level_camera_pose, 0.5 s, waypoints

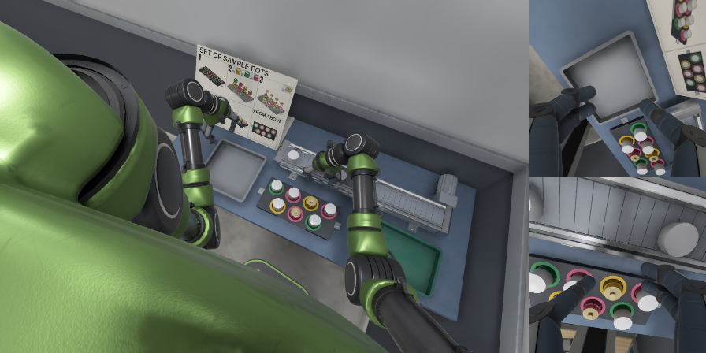R 199 821 378, 1 100 0, 99 -1 -14, 55, tips 0 -36 145, 12 36 147, -12 36 146. L -146 725 502, 0 100 -1, 85 0 53, 53, tips 0 35 145, 12 -34 147, -12 -35 146. Base. Camera 928, 0 91 42, 100 0 0
R550705344501600500599499486055t500500500i500500500m500500500 L464681376500600499585500553053t500500500i500500500m500500500 B500500500

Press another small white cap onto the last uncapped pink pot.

R571704351500600500599500486055t500499500 Li500499500m500499500
